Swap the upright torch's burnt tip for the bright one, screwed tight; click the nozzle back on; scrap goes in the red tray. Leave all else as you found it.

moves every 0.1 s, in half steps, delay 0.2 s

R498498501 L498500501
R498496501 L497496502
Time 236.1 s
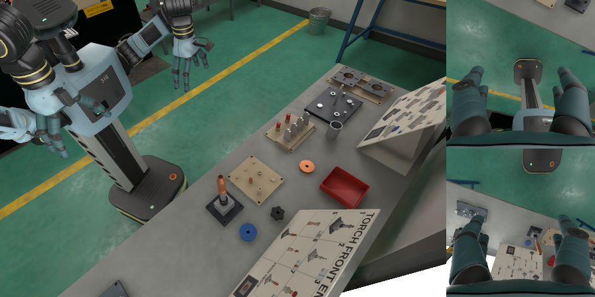C552 R412594341500600500544500590111t519434631i519566631m481566631r481434631e344574341 L467613416500600500456500410112t519566631i519434631m481434631r481566631e447593481

R498486501e503488500 L497486502e500488497
R498472504e503472500 L497472502e502474499
R498456504e503456500 L500456503e502456499
R498440504e504446502 L500440503e499446496
R497430502e508440504 L500430503e497438492
R498432501e508440504 L498432501e498438494
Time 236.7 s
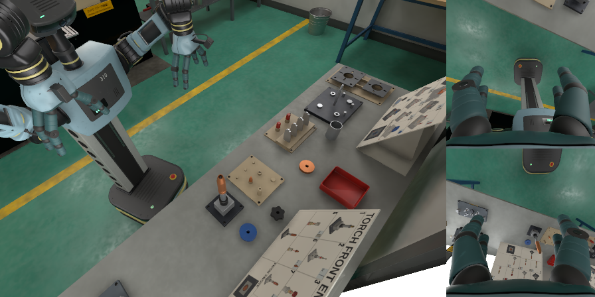C552 R412589341500600500544500590111t519434631i519566631m481566631r481434631e344569341 L467609416500600500456500410112t519566631i519434631m481434631r481566631e447587481

R498436501e505440504 L498436501e499440496
R498440501e504440502 L498440501e500442497
R498440501e503442500 L497440502e500442497
R497440502e503442500 L497440502e499442498
R497440502e503442500 L497440502e499442498
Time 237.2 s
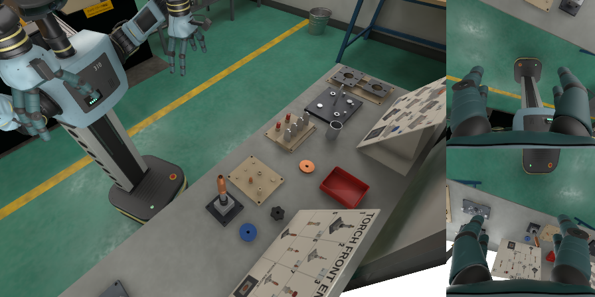C552 R412577341500600500544500590111t519434631i519566631m481566631r481434631e344557342 L467596416500600500456500410112t519566631i519434631m481434631r481566631e447576480

R497440502e503442500 L498440501e500442497
R498440504e504442499 L498440501e500442497
R500442503e503442498 L498442501e502444499
R500440503e504440499 L497440502e502442499
R498440501e503440500 L498440504e500440500
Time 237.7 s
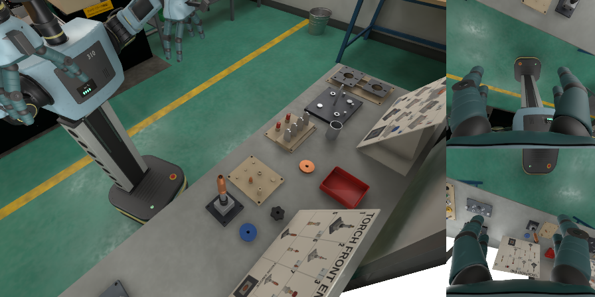C552 R412565341500600500544500590111t519434631i519566631m481566631r481434631e344546342 L467584416500600500456500410112t519566631i519434631m481434631r481566631e447564480

R497444502e502442499 L498444504e501442502
R497454502e498446494 L498454504e503448505
R497468502e498460494 L498470501e504464502
L498484501
hold
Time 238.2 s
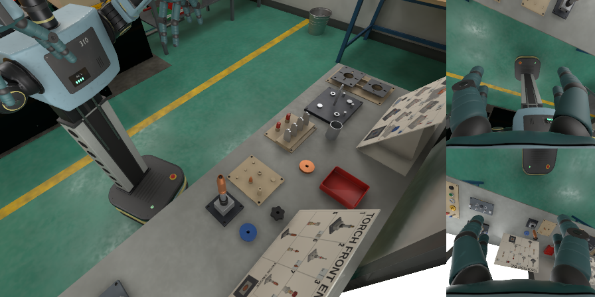C552 R412555341500600500544500590111t519434631i519566631m481566631r481434631e344535341 L467574416500600500456500410112t519566631i519434631m481434631r481566631e447554481

hold
hold
hold
hold
B504501498
B511503494
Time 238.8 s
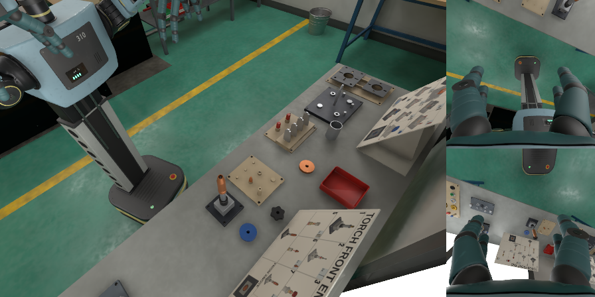C552 R412554341500600500544500590111t519434631i519566631m481566631r481434631e344534341 L467573416500600500456500410112t519566631i519434631m481434631r481566631e447553481

B518505490
B525506486
B532507483
B538509479
B543510476
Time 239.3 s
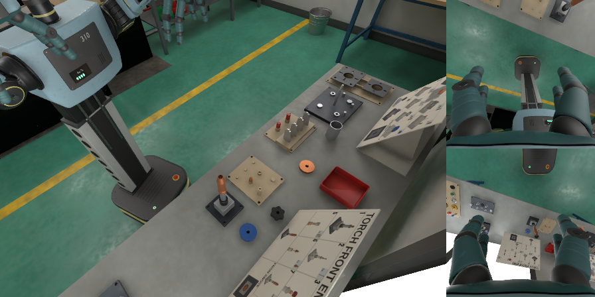C552 R417554338500600500547500588111t519434631i519566631m481566631r481434631e350534339 L475573410500600500453500412112t519566631i519434631m481434631r481566631e459553475

B548511474
B552512472
B555512470
R501500502 B557512469
B558513469
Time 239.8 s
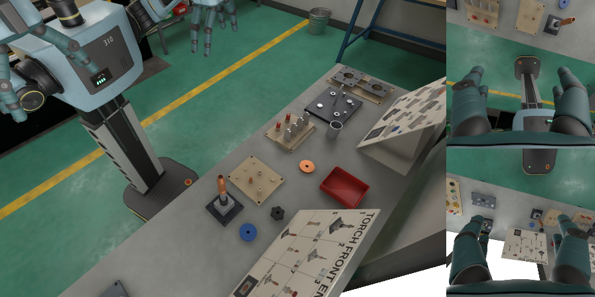C552 R431554326500600500555500584111t519434631i519566631m481566631r481434631e366534333 L495573393500600500445500416112t519566631i519434631m481434631r481566631e487553457

B557513469
B556513469
B554512470
B552512472
L497498502 B548511474
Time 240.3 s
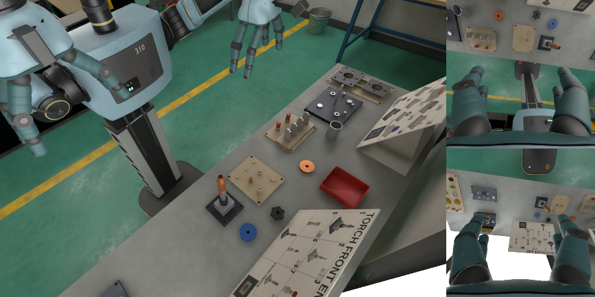C552 R447554309500600500564500577111t519434631i519566631m481566631r481434631e382534324 L519573368500600500436500423112t519566631i519434631m481434631r481566631e517553434

B543510477
B537508480
B531507483
B524506486
B517505490
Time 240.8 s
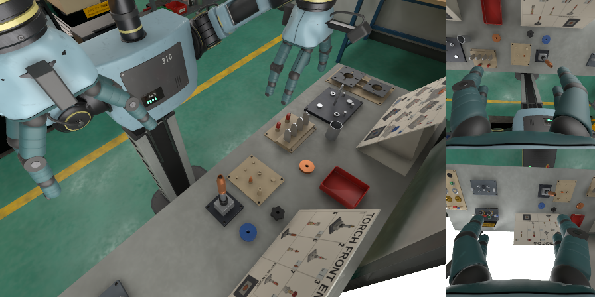C552 R458554295500600500570500571111t519434631i519566631m481566631r481434631e394534316 L535573348500600500430500429112t519566631i519434631m481434631r481566631e537553415

B510503494
hold
hold
hold
hold
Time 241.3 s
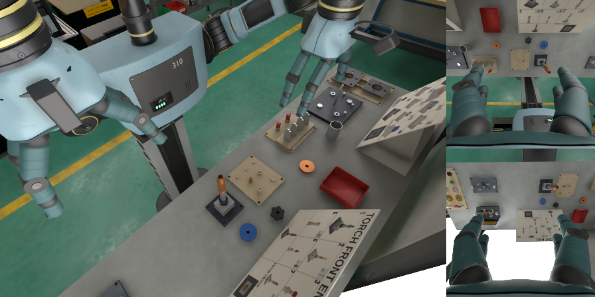C552 R461554291500600500572500569111t519434631i519566631m481566631r481434631e396534314 L539573342500600500428500431112t519566631i519434631m481434631r481566631e542553410

hold
hold
hold
hold
hold
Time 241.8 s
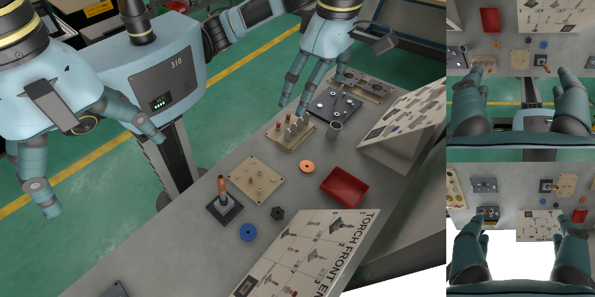C552 R461554291500600500572500569111t519434631i519566631m481566631r481434631e397534314 L538573342500600500428500431112t519566631i519434631m481434631r481566631e542553410

R494524492508504497500t500509500i500491500m500491500r500509500 L481516501t500490500i500510500m500510500r500490500e499496506
R493554476517510493500t500512500i500488500m500488500r500512500 L463538499t500488500i500512500m500512500r500488500e498488514
R487596458531516488500t500511500i500489500m500489500r500511500 L436568496t500489500i500511500m500511500r500489500e501490519
R483630444542522483500t500511499i500490499m500490499r500510499 L412590493t500489500i500511500m500511500r500489500e504498512
R477656443550528480500t500511500i500489500m500489500r500511500 L395608493t500489500i500511500m500511500r500489500
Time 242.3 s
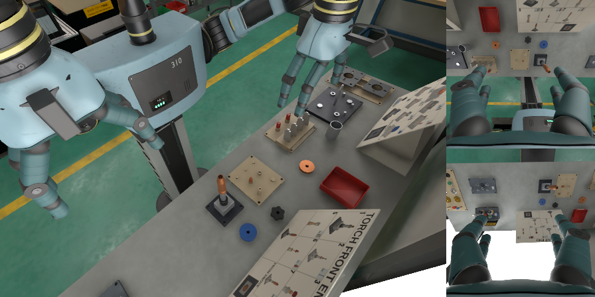C552 R460558289502600505574496567097t519444631i519557632m481557632r481443632e394537311 L535576342500600500428500431097t519556631i519443631m481443631r481557631e542551412

R473672448556532478500t500511500i500489500m500489500r500511500 L385616492t500489500i500511500m500511500r500489500
R472680463558536479500t500512500i500488500m500488500r500512500 L383622494t500489500i500511500m500511500r500489500
R472684481561538479500t500512500i500489500m500489500r500511500e428620450 L382624495t500496500i500510500m500510500r500490500
R471686501562542481500t500512500i500489500m500489500r500511500e425630462 L382624495t500496500i500504500m500504500r500496500
R470686521563546483500t500511500i500488500m500488500r500512500 L380624496t500497500i500504500m500504500r500496500e489532442
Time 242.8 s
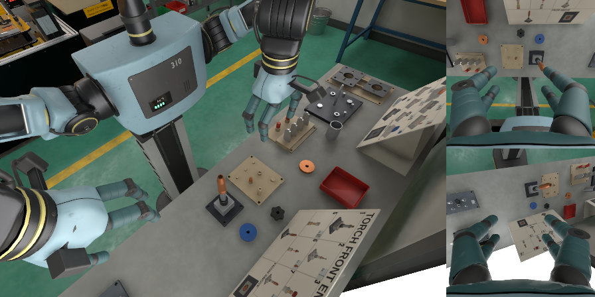C552 R456589280519591536582465545065t519461631i519542631m481542631r481458631e381556299 L516597340501600500428501431066t519540631i519458631m481458631r481542631e542554410

R470684541567550485500t500505500i500489500m500489500r500511500 L382624495t500495499i500506499m500506499r500494499
R471680559570552485500t500504500i500495500m500495500r500505500 L387624496t500486497i500522496m500521496r500478496
R471674581575558485500 L406626498t500494499i500508499m500508499r500492499
R475666600578562487500t500508499i500491498m500491498r500509498 L427630500t500503500i500496500m500496500r500504500
R479648617581568487500t500501499i500498499m500498499r500502499e407676601 L455632502
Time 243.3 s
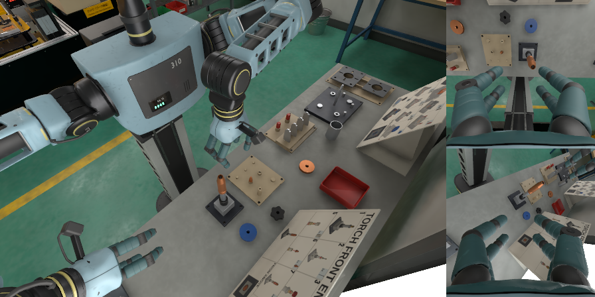C552 R452624285544566561584446498040t519472631i519529632m481529632r481471632e365583298 L494621338501600501428501431042t519530630i519472630m481472630r481528630e539560398

R486628627582570489500t500499500i500499500m500499500r500501500e415658630 L475628503t500505501i500492501m500492501r500508501
R492602628580574493500 L491612504
R496578620578574497500 L496588505
R501556609575572499500 L498558504
R503540598572568498500 L500534503
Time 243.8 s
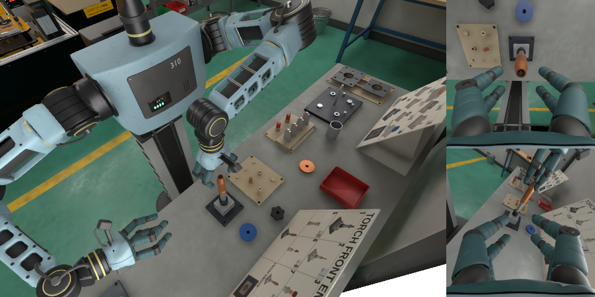C552 R450650306576527559564458436036t519474631i519526631m481526631r481474631e348613322 L486645338500600501428501431055t519536631i519465631m481464631r481536631e537569390

R506526586567560495500
R509518572559550493500
R507510549541534493500
hold
hold
